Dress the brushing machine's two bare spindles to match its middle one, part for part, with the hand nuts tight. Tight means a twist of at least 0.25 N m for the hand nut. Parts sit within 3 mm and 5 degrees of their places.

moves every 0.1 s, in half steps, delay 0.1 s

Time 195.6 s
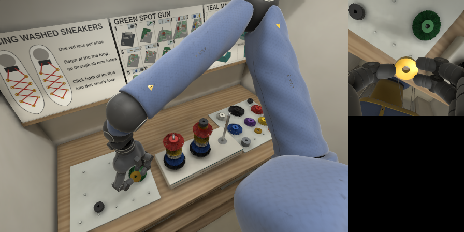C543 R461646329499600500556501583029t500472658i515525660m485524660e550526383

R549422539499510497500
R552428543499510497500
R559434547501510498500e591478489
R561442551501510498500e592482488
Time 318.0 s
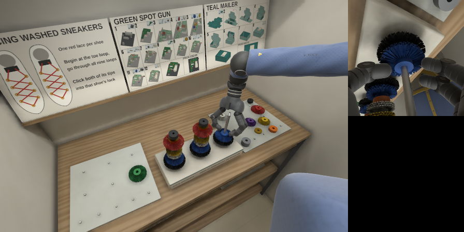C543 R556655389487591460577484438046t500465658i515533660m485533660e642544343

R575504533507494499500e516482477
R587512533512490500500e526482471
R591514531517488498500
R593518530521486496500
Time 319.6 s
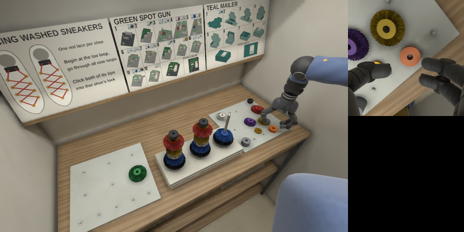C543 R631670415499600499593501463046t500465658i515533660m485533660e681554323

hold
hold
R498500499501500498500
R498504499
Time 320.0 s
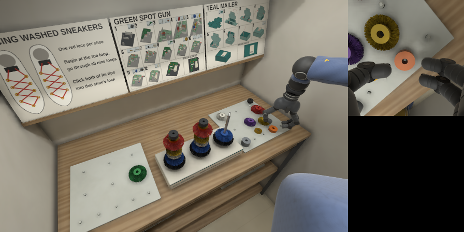C543 R633671416499600500593500463046t500465658i515533660m485533660e682555322

R495518502
R492536502
R493542501
R497538498
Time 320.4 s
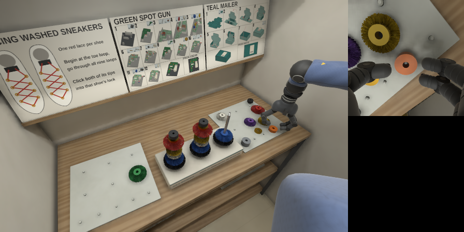C543 R632676416500600500593500463046t500465658i515533660m485533660e682557324

R498528499
R498520499
hold
hold
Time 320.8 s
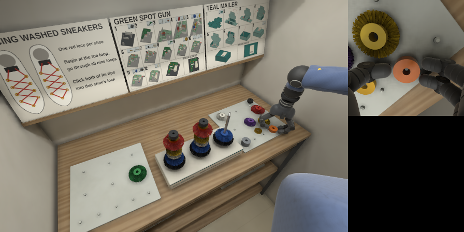C543 R632682416500600500593500463046t500465658i515533660m485533660e682560326

hold
Rt500503500i500495500m500495500
hold
Rt500505500i500495500
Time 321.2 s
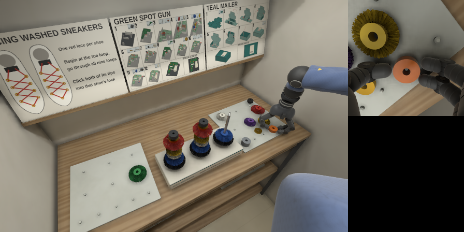C543 R632682416500600500593500463042t500466658i515531660m485531660e683561326

Rt500505500i500495500m500495500
Rt500501500i500495500m500495500
Rt500499500i500500501m500500501
Rt500501499i500499499m500499499
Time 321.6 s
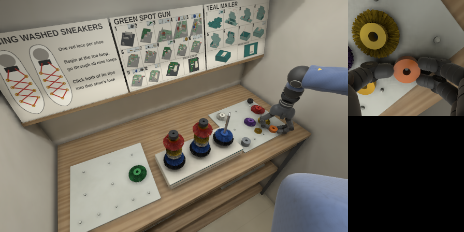C543 R632682416500600500593500463036t500469659i515527660m485527660e683561326

Rt500505498i500498498m500498498
Rt500507498i500496498m500496498
Rt500506498
Rt500506499i500495499m500495499
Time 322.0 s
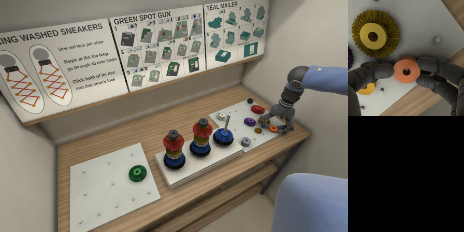C543 R632682416500600500593500463035t500470658i515527660m485527660e683561326

hold
hold
R496482500t500506498
R492462498
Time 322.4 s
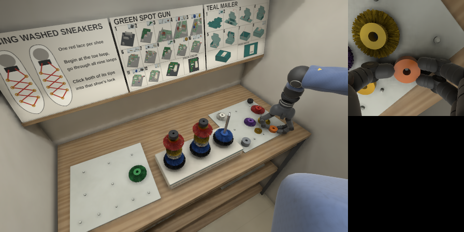C543 R632681416500600500593500463034t500470658i515527660m485527660e683561325

R481440494e490466485
R467424489e485456482
R453416485501504498500e480454482
R444416482500510500500
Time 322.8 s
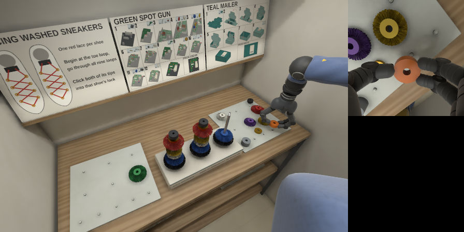C543 R627667414500600501593500463034t500471658i515527660m485527660e680554323

R436420480498512499500
R430424477498512499500
R426428477498512499500
R425430474499512502500e466456490
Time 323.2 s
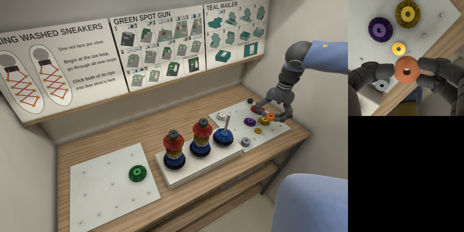C543 R613650409501600501589500455034t500471658i515527660m485527660e675545320

R419434473499512502500e451436481
R417438472500512500500e449438485
R416440473498512499500e457456492
R416444473497512501500e464470498
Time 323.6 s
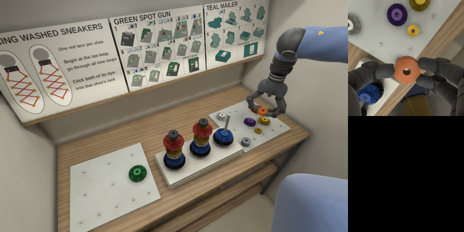C543 R596636403501600501585500447034t500471658i515527660m485527660e665533318

R413448471499512502500e453458490
R411452470499514502500e444446482
R408454468499514502500e449458489
R407462470499512502500
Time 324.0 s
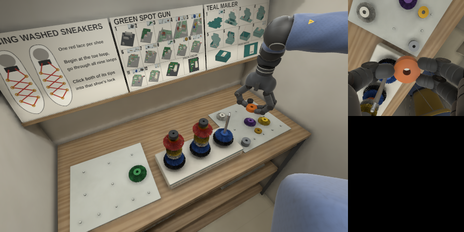C543 R578625396501600501579500439034t500471658i515527660m485527660e653523316

R408472471500508500500
R413482471500506500500
R429494476
R450506483
